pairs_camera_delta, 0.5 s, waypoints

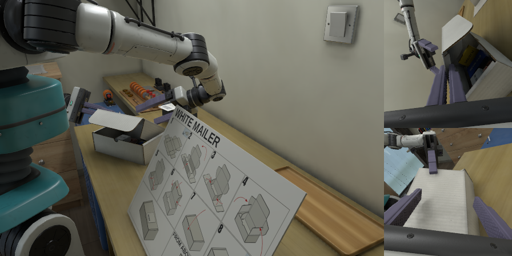R -155 -46 1101, -90 31 31, 41 34 85, 110. L -296 -50 1112, 93 24 -28, -28 95 -11, 6. Base. Camera 494, -3 -92 -38

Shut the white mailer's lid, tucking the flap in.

R: position x=-31 y=+15 z=+12 | L: position x=+0 y=+0 z=+0 rotation rx=+0.1 ry=+0.1 rz=-0.1 grip=+38
